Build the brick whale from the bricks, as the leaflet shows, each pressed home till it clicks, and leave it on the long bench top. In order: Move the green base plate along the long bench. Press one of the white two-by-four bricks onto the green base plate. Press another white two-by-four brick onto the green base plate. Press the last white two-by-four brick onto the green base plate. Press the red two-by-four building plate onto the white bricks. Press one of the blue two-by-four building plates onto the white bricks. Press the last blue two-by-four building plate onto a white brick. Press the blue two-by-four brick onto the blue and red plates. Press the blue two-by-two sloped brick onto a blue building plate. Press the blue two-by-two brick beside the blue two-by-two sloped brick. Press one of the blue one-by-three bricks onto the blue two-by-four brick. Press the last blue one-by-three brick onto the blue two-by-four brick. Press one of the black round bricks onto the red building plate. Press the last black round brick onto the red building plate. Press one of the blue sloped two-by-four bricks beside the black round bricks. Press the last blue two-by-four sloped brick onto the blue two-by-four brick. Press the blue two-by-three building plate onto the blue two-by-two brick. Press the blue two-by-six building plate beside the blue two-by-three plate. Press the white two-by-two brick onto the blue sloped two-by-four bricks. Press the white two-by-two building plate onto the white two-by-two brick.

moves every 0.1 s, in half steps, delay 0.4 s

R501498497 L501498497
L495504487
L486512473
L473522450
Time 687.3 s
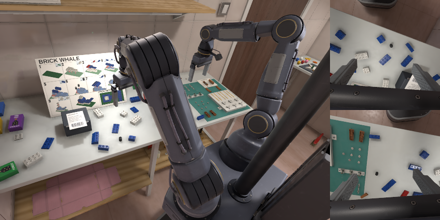C539 R557620473500600500427500431110e613537424 L475624413500600500427500431110e498541341

L462530431
L459534421
L460534423
L462532431
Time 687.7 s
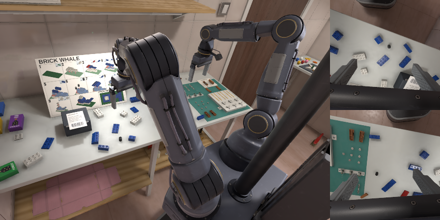C539 R558620473500600500427500431110e613537424 L472626408500600500427500431110e497541338

L471526443
L478518457
L485512469
L491506482
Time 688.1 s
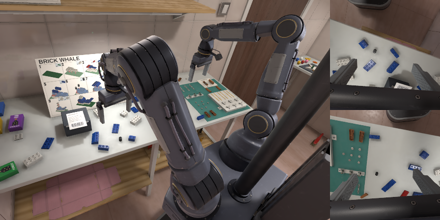C539 R557620473500600500427500431110e613537424 L464634392500600500427500431110e496540330

hold
hold
hold
hold
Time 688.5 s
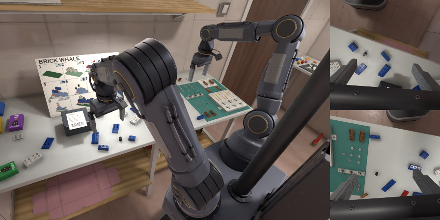C539 R557620473500600500427500431110e613537424 L460637386500600500427500431110e495540327

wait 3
L501498497 B501499499
B508496493
B519490484
L501500504 B533483473
B543477464
B551473457
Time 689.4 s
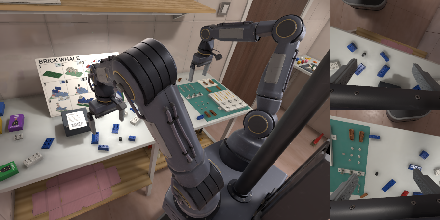C539 R558620474500600500427500432110e613537425 L460637387500600500427500432110e495540328

B552471455
B552471455
B549473458
B543477463
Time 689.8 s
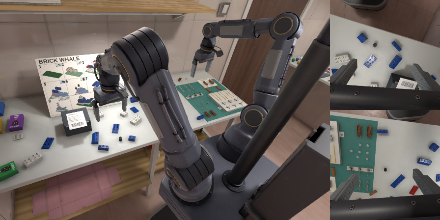C539 R565620491500600500422500438110e616537440 L460637412500600500422500438110e489540356

B532483472
B520489483
hold
hold
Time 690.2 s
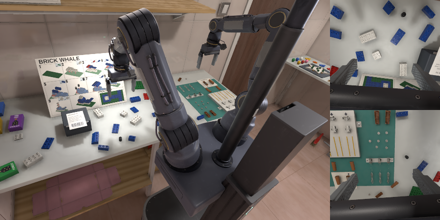C539 R578620517500600500414500449110e623537457 L465637452500600500414500448110e486540390

hold
hold
hold
hold
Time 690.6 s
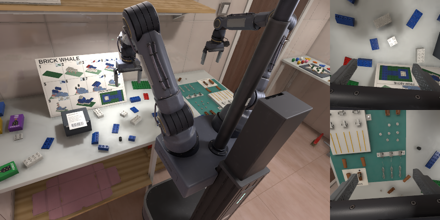C539 R584620525500600500412500452110e625536461 L468637464500600500412500452110e486539398

hold
R485508493497506499500
R464522488495514498500
R437538484490524495500
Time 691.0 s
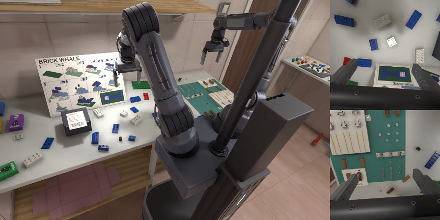C539 R583620524500600500412500452110e624537462 L467637464500600500412500452110e486540398

R422546484485534495500
R414552484483540495500
R416552490482544496500
R415550494480546497500
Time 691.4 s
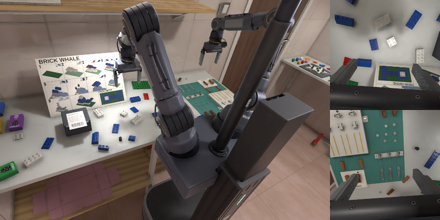C539 R578623523501600497409500458110e620538466 L467637464500600500412500452110e486540398

R422546501480546499500
R424546506482546502500
R428542511482544502500
R427542516481546505500
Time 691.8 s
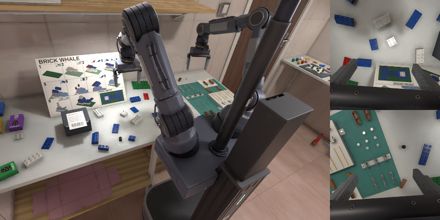C539 R560634521502599483401500487110e604545478 L467637464500600500412500452110e486540398

R428540518481546507500
R429540521482546509500
R430538523483544511500
R428540524483546512500
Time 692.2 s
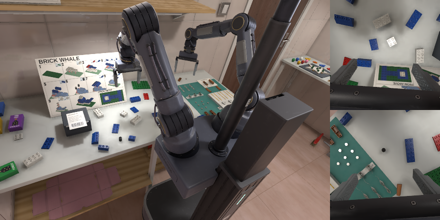C539 R544644522495595470402501520110e593556487 L467637464500600500412500452110e486540398

R426540525483546512500
R423540528484546514500
R421540529486546516500
R422540530489546517500
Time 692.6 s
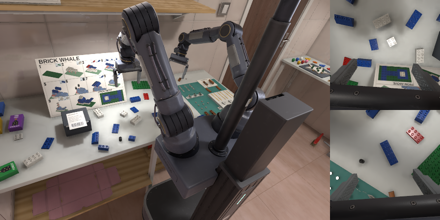C539 R529652527478590461414500550110e586568495 L467637464500600500412500452110e486540398

R419544534489546517500
R417544534492544518500
R420544533493540517500
R431538531497534514500
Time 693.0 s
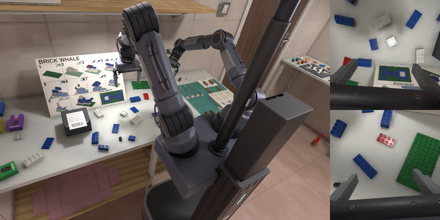C539 R510662534454581463439501579110e582580500 L467637464500600500412500452110e486540398

R441530525498526511500
R454522519499518509500
R471516513500512506500
R486508507
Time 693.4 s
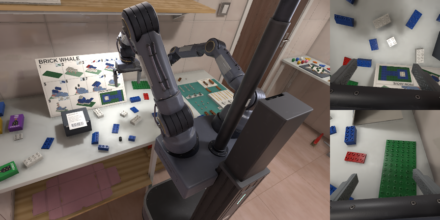C539 R495671540438574473461501592110e577593503 L467637464500600500412500452110e486540398

R494502502
R498498501
hold
hold
